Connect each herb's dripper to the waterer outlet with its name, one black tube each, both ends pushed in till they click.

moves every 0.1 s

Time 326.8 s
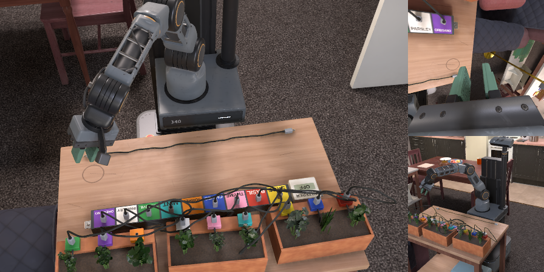C552 R430722406456588482424452456024e476684496

R497507526512488509495
R497509526512487510500
R498510525511487510500
R497511526511487509500
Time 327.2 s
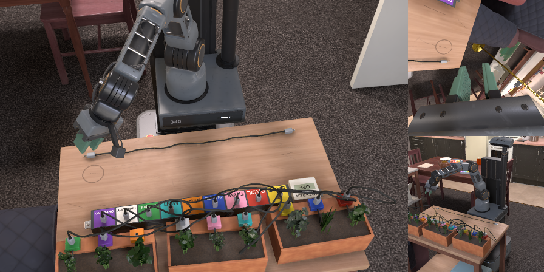C552 R429726417447583487441452435021e479680504

R497512525511487509500
R497514524511487510500
R498515523511488510500
R498516523511488509500
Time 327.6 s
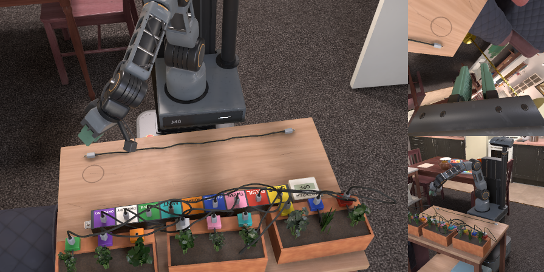C552 R428732427438577489461457419019e481677512

R498516523511487509500
R498517522511487509500
R497518521511487510500
R497519520511487510500
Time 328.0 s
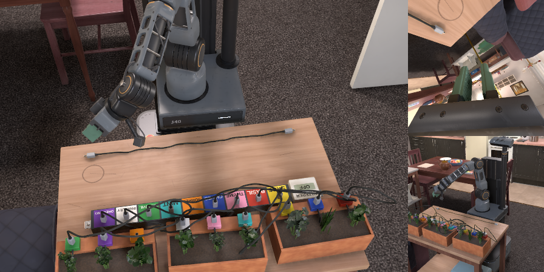C552 R426739436430570488483467407019e483675519

R497520520511488509500
R497521520511488509500
R496522518512487510500
R495522517511487510500
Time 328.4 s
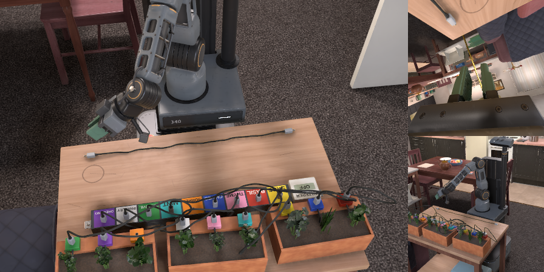C552 R425748444423562485505482402019e484675522

R493525515511487509500
R492529515511488509500
R491531512509490508500
R490530508506493505500
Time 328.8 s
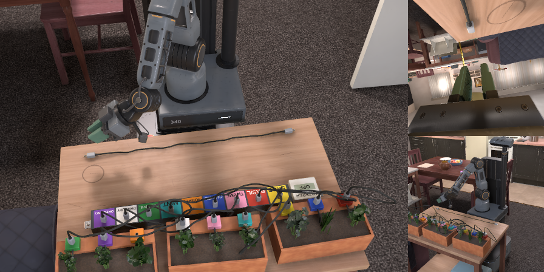C552 R422760450419555480522498402019e483675520

R491526504503496502500
R493520501
R495513500
hold
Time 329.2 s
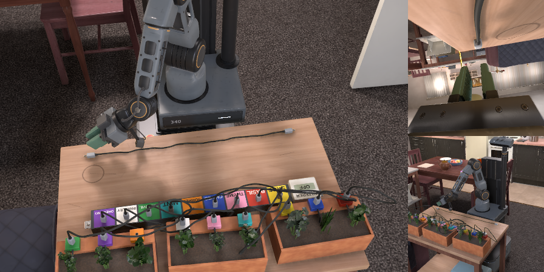C552 R419768450419555480524499403019e480676514

R500501500500500501500
hold
hold
hold
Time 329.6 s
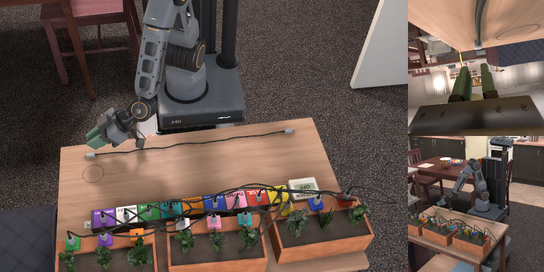C552 R419768450419554479524500403019e480677513

R499505496500502499500
R498511493500504499500
R498516492501506500500
R499516494501506500500
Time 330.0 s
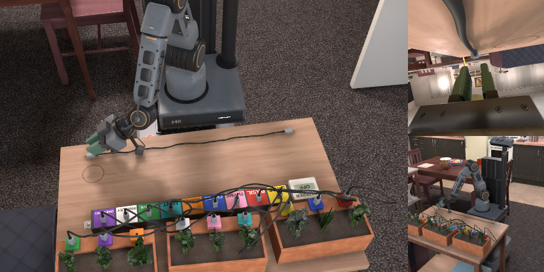C552 R418772448418555485518500402019e478678507

R499514496
R499511499
R500509500
R500507500
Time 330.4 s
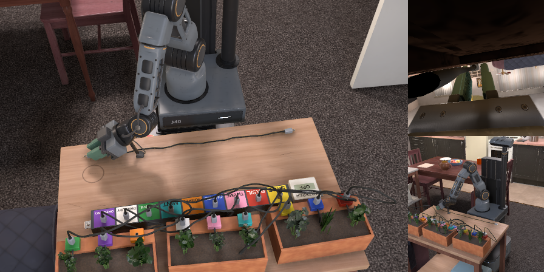C552 R418777447418555487516500401019e476681502

R500504500
hold
hold
R500502500500500500481
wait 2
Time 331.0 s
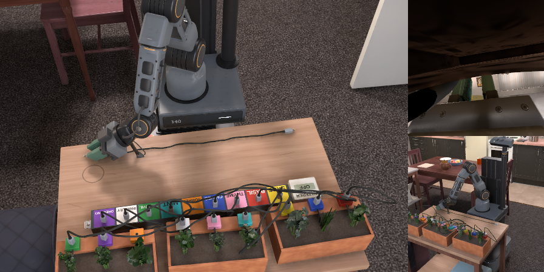C552 R418777447417555486516500401015e476681501

hold
hold
R500502500
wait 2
R502495501
R505488501
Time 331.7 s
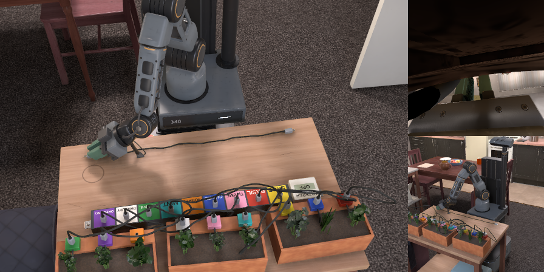C552 R418777447417555486516500401012e476681502

R509478501499501499500
R512472500498503497500
R515467498495506494500
R517466497493509490500
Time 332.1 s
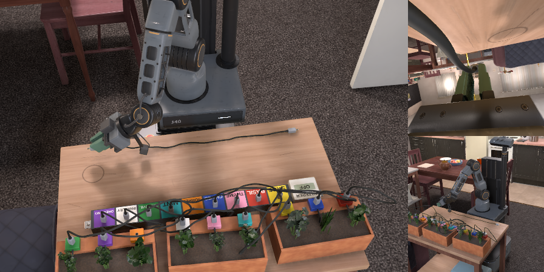C552 R423766447419558488512496401012e481677511

R519467496492511488500
R519471495491511488500
R520474492491511488500
R521475491491512487500
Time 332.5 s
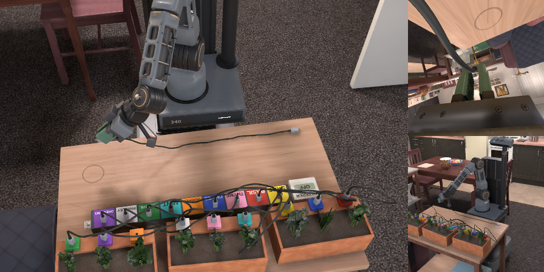C552 R431753445428569492495483402012e484675520

R522478490491512487500
R523480489490512487500
R524482488490511487500
R525484487491511487500
